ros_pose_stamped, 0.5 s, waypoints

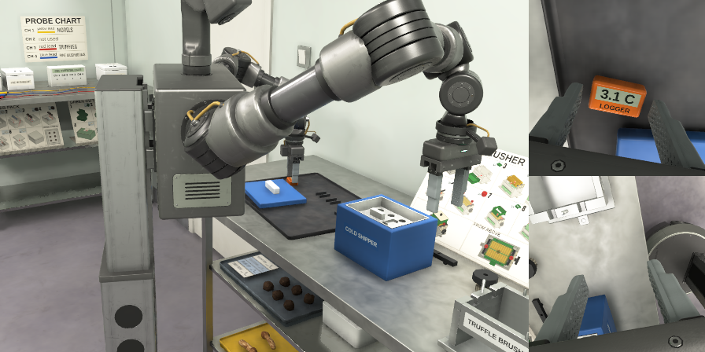R 482 -348 292, 0 0 -100, -93 -36 0, 56. L 426 568 33, 0 0 -100, 0 -100 0, 63. Base. Camera -44 -1225 666, 19 93 -32, 98 -19 3
right_pose: {position: {x: 0.4820, y: -0.3478, z: 0.2923}, orientation: {x: 0.825, y: -0.566, z: 0.000, w: 0.001}}
right_gripper: {position: 0.0565}
left_pose: {position: {x: 0.4259, y: 0.5678, z: 0.0325}, orientation: {x: 1.000, y: 0.000, z: -0.002, w: 0.000}}
left_gripper: {position: 0.0631}
base: {forward: 0.0000, left: 0.0000, turn_left: 0.000}

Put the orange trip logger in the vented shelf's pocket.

right_pose: {position: {x: 0.4816, y: -0.3478, z: 0.2924}, orientation: {x: 0.825, y: -0.566, z: 0.000, w: 0.000}}
left_pose: {position: {x: 0.4261, y: 0.5680, z: 0.0253}, orientation: {x: 1.000, y: 0.002, z: 0.000, w: 0.000}}
left_gripper: {position: 0.0562}
